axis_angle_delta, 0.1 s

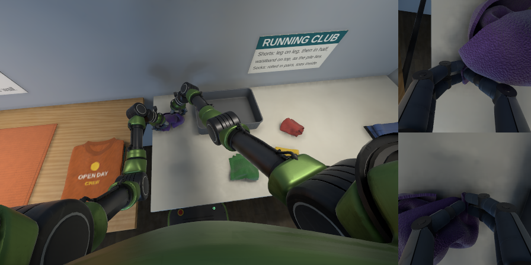R 701 55 822, 19 4 -98, 24 -97 1, 0, tips 0 -7 141, 12 9 145, -12 10 145. L 608 169 820, 16 1 -99, 4 -100 0, 0, tips 0 7 142, 12 -10 145, -12 -9 144. Base. Camera 101 -6 1636, 48 -5 -88, -11 -99 0

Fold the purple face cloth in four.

right position: -0.3 -0.2 3.0; rotation: -0.40 -0.81 -0.43 3.5; gripper: 0.0; thumb: 0.0 2.1 -1.2; index: 0.0 -1.8 -0.9; middle: 0.0 -1.9 -0.9
left position: -0.3 0.2 2.6; rotation: -0.13 -0.99 0.00 1.9; gripper: 0.0; thumb: 0.0 -1.9 -1.0; index: 0.0 1.7 -0.8; middle: 0.0 1.6 -0.7
base: 0.0 0.0 0.0
